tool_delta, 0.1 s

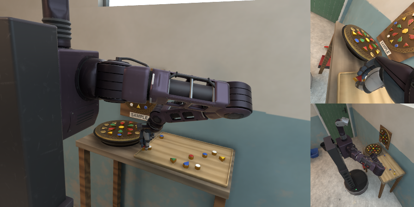R -17 381 739, 0 100 0, -40 0 92, 12, tips 12 27 104, 20 51 105, 6 50 105, -8 34 52, -18 33 47. Base. Camera 422, 2 25 97, 100 -7 0

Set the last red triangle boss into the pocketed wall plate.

R516526471500500497488t500504499i499497499m500498499r499501499l500501499 B500500500
